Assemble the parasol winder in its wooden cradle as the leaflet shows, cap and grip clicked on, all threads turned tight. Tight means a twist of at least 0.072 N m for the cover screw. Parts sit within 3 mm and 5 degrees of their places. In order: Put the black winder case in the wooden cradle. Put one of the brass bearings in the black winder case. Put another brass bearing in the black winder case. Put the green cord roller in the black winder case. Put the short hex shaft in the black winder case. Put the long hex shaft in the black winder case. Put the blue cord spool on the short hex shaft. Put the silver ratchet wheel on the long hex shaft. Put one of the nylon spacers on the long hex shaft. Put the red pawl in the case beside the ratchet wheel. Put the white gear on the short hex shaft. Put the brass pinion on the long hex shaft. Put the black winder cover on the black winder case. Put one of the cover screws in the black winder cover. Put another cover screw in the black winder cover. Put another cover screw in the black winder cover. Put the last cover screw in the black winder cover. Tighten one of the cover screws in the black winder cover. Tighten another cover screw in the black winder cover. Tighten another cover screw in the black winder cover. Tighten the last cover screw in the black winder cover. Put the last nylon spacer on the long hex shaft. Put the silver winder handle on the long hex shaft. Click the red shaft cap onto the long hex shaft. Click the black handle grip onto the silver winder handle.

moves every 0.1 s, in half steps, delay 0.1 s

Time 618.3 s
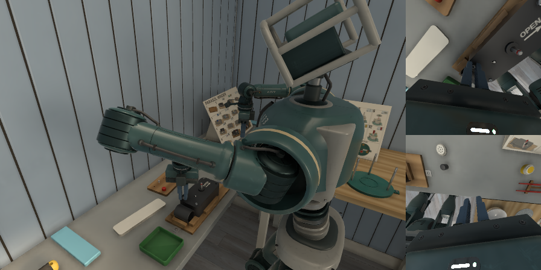C526 R544619501500600500522500597015e617570518 L480644420500600500598500482008e454550361

L498508502500620500500e498506500
L498508500500618500500e498506498
L498508500500620500500e498506498
L498506500500620500500e500506502
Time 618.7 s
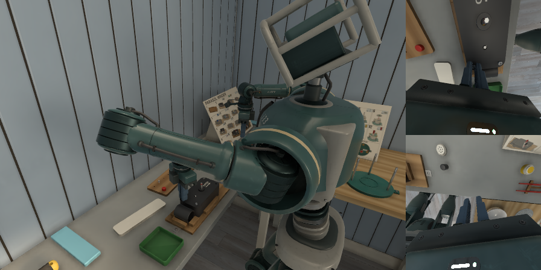C526 R544619501500600500522500597015e617570518 L480644420500600500549500413008e454551361

L498508502500622500500
L498508502498620500500
L498508500498618500500
L498508500500620500500e500500500
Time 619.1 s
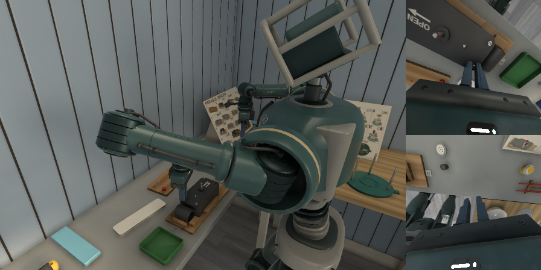C526 R544619501500600500522500597015e617570518 L480644420500600500464500407008e454552360

L498508500500620500500
L498508500500620500500
L498508500500620500500
L498508500500612500500e500504502
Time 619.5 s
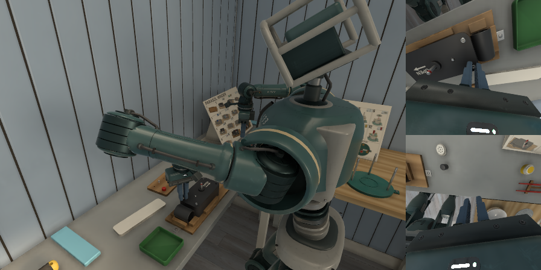C526 R544619501500600500522500597015e617570518 L480644420500600500405500467008e454552360

L498508500498570500500e501500506
L498506500498528500500
L498506500500506500500
hold
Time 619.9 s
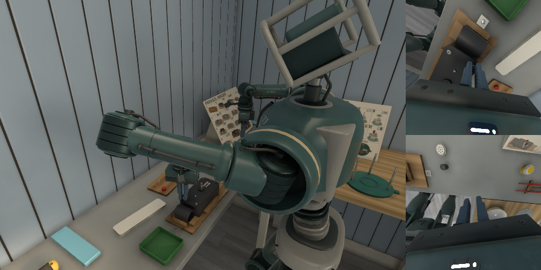C526 R544619501500600500522500597015e617570518 L480644420500600500402500520008e454552360

L498506500500500500510
L498506500500500500507
hold
L500504500
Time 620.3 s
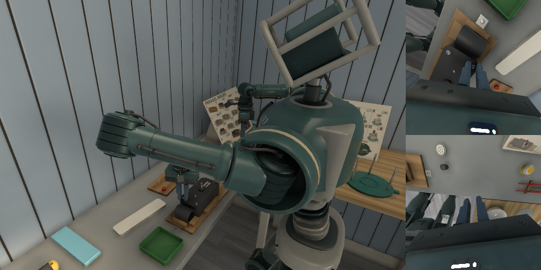C526 R544619501500600500522500597015e617570518 L479645420500600500402500521016e454552360

L500500500
L500478500500498500500
L497454506500488500507
L485456520500454500500
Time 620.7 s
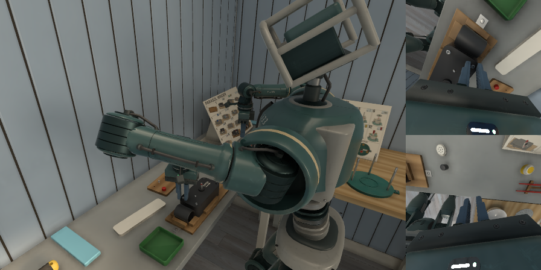C526 R544619501500600500522500597015e617570518 L479643420500600500402500520015e454551360

L470474534500418500500e506486515
L465490543500400500500e507494532
L462498547500394500500e507498534
L462502545500392500500e506502535
